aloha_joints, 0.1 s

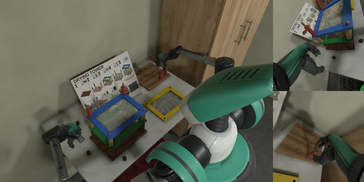R joints 78 55 -87 54 82 -39 11, 638 -477 116, 1 1 -100, 99 -14 1, 35, tips 15 22 124, 24 72 126, 7 72 126, -10 40 66, -22 39 60. L joints 57 69 -53 93 100 -63 -40, 507 308 192, 0 1 -100, -58 82 1, 46, tips 15 -16 124, 24 -77 125, 6 -77 125, -10 -40 65, -21 -39 59. Torso joints 311. Base. Camera -112 528 1139, 49 -50 -71, -70 -71 2
[0.990, 1.202, -0.920, 1.630, 1.742, -1.105, -0.693, 0.48, 0.015, -0.016, 0.124, 0.024, -0.077, 0.125, 0.006, -0.077, 0.125, -0.010, -0.040, 0.065, -0.021, -0.039, 0.059, 1.355, 0.962, -1.523, 0.946, 1.438, -0.680, 0.187, 0.37, 0.015, 0.022, 0.124, 0.024, 0.072, 0.126, 0.007, 0.072, 0.126, -0.010, 0.040, 0.066, -0.022, 0.039, 0.060, 0.311, 0.000, 0.000, 0.000]

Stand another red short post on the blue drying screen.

[0.990, 1.201, -0.920, 1.629, 1.741, -1.105, -0.693, 0.48, 0.015, -0.016, 0.124, 0.024, -0.077, 0.125, 0.006, -0.077, 0.125, -0.010, -0.040, 0.065, -0.021, -0.039, 0.058, 1.299, 0.931, -1.513, 0.894, 1.454, -0.629, 0.160, 0.37, 0.015, 0.022, 0.124, 0.024, 0.072, 0.126, 0.007, 0.072, 0.126, -0.010, 0.041, 0.065, -0.021, 0.039, 0.060, 0.311, 0.000, 0.000, 0.000]
